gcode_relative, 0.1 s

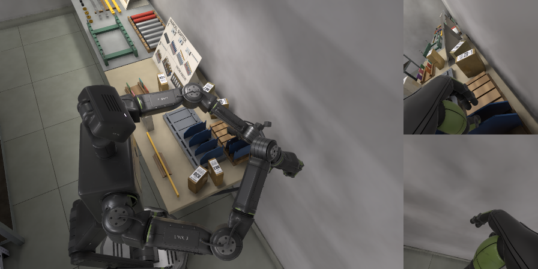R 602 -117 375, 0 0 -100, 100 0 0, 96, tips 15 -12 123, 23 106 124, 6 106 125, -10 40 66, -21 39 60. L 575 237 125, 9 14 -99, 26 -96 -11, 16, tips 15 -32 125, 24 -62 126, 6 -62 125, -10 -40 66, -21 -39 59. Base. Camera 201 -584 1326, 13 58 -81, 98 -21 1

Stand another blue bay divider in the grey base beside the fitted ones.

T2 G91 G1 X-0.6 Y1.2 Z-9.1 A0.0 B0.0 C0.0 S15.6
